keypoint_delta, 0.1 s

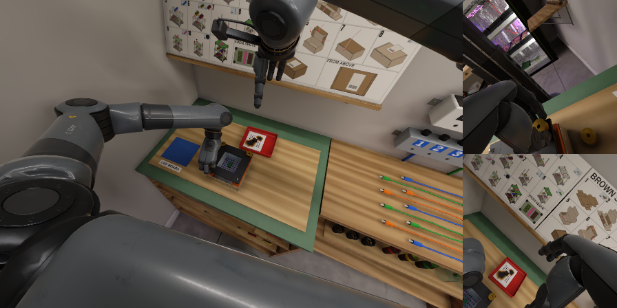R 78 258 377, 0 100 0, 27 0 96, 96, tips 17 -13 122, 29 106 123, 6 107 125, -18 107 121. L -98 609 355, -1 100 0, 22 1 97, 18, tips 16 -29 123, 25 -63 123, 6 -66 124, -14 -43 56. Base. Head 16 56. Camera 712, 0 83 56, 100 0 0

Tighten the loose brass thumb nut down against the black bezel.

R500500500 L501500498500499504500499495t500501500i500498500m500498500r500500500 B500500500
